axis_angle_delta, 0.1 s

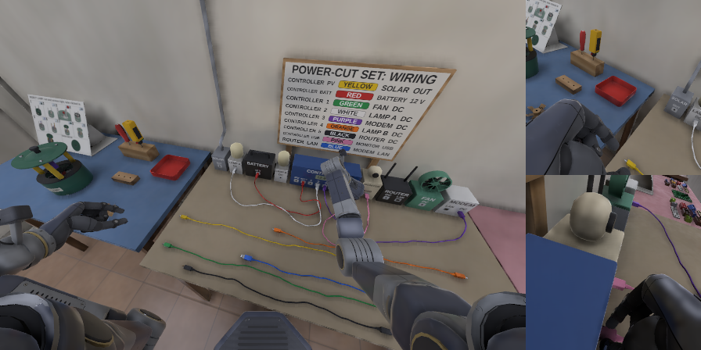R 612 -390 45, 33 -12 -94, -37 -93 -1, 4, tips 14 34 123, 16 59 125, 7 45 62, -10 43 56, -22 42 51. L 358 382 262, 45 -56 -70, -78 -62 0, 12, tips 15 -28 125, 15 -66 125, 6 -44 75, -10 -40 66, -22 -39 59. Base. Head 0 46. Camera 110 1 673, 70 0 -72, 0 -100 0

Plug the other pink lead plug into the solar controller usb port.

right position: 0.3 -0.1 0.0; rotation: -0.11 -0.29 0.95 0.6; gripper: 0.0; thumb: 0.8 2.1 -0.8; index: 0.4 -2.2 -0.9; middle: 0.0 0.0 0.0; ring: 0.0 0.0 0.0; little: 0.1 -0.1 0.0
left position: 0.1 0.0 0.0; rotation: -0.01 1.00 -0.01 0.1; gripper: 1.2; thumb: 0.0 0.0 0.0; index: 0.0 0.0 0.0; middle: 0.0 0.0 0.0; ring: 0.0 0.0 -0.1; little: 0.0 0.0 0.0
base: 0.0 0.0 0.0
